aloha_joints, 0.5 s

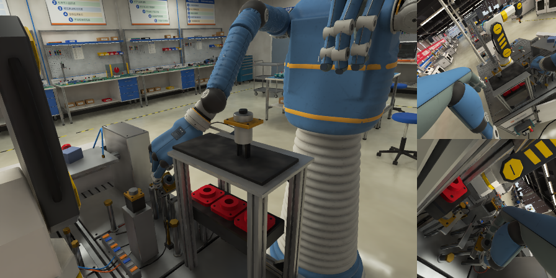R joints 98 -18 -1 51 -65 -32 65, 914 -163 1063, 0 -43 -90, 100 -2 1, 23, tips 27 40 197, 27 110 199, 11 69 108, -18 65 96. L joints 153 36 29 112 -84 -41 61, 687 293 1449, 0 0 -100, -100 0 0, 154, tips 27 17 196, 37 -167 198, 7 -168 200, -22 -169 194. Torso joints 568. Camera 1330 513 1498, -63 -69 -35, -72 69 -6
[2.674, 0.635, 0.499, 1.956, -1.458, -0.724, 1.067, 1.00, 0.027, 0.017, 0.196, 0.037, -0.167, 0.198, 0.007, -0.168, 0.200, -0.022, -0.169, 0.194, 1.714, -0.319, -0.025, 0.890, -1.130, -0.554, 1.127, 0.15, 0.027, 0.040, 0.197, 0.027, 0.110, 0.199, 0.011, 0.069, 0.108, -0.018, 0.065, 0.096, 0.568]

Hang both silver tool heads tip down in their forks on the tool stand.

[2.677, 0.636, 0.501, 1.954, -1.452, -0.728, 1.061, 1.00, 0.027, 0.017, 0.196, 0.037, -0.167, 0.198, 0.007, -0.168, 0.200, -0.022, -0.169, 0.194, 1.791, -0.265, 0.040, 0.983, -1.162, -0.468, 1.165, 0.06, 0.028, 0.061, 0.192, 0.030, 0.088, 0.194, 0.011, 0.071, 0.102, -0.018, 0.068, 0.090, 0.565]
